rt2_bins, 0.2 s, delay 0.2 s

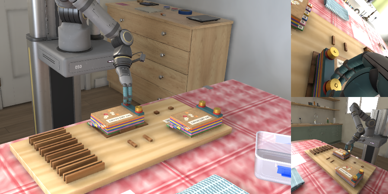R 441 10 85, 0 1 -100, 87 -49 0, 15, tips 13 25 104, 20 53 105, 5 53 105. Base. Camera 1417 -648 600, -73 56 -39, 59 81 4

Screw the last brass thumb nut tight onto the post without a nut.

0 128 128 128 129 129 46 253 128 128 128 128 128 128 128 128 128 128 128 128
